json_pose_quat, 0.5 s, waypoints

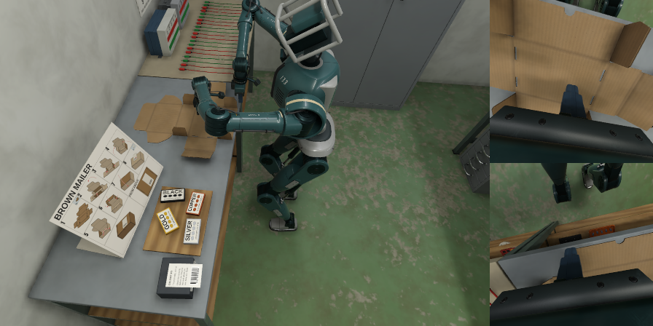R 314 -130 917, 0 1 -100, 1 100 1, 0. L 465 22 935, 0 -7 -100, 0 100 -7, 0. Base. Camera 186 1009 1965, 5 -58 -81, -100 -10 0
{"right": {"position": [0.314, -0.130, 0.917], "rotation": [0.001, 0.003, 1.000, 0.006], "gripper": 0.000}, "left": {"position": [0.465, 0.022, 0.935], "rotation": [0.000, 0.001, -0.999, 0.035], "gripper": 0.000}, "base": [0.000, 0.000, 0.000]}

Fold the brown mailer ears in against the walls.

{"right": {"position": [0.323, -0.129, 0.909], "rotation": [0.001, 0.003, 1.000, 0.001]}, "left": {"position": [0.480, 0.011, 0.864], "rotation": [-0.002, 0.001, -1.000, 0.015]}}
